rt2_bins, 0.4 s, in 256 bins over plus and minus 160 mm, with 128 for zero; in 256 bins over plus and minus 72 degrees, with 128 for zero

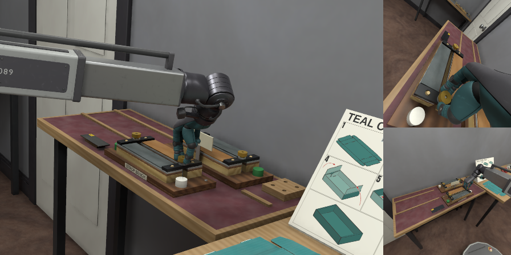R 695 69 77, -1 -1 -100, -12 99 -1, 20, tips 15 29 122, 24 63 123, 7 65 123, -9 31 78, -18 32 70. Base. Camera 200 -1090 527, 39 88 -28, 92 -38 9

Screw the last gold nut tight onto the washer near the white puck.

0 128 129 128 128 128 43 246 129 135 125 128 124 127 127 124 127 128 127 124 129 127 123 128 128 128
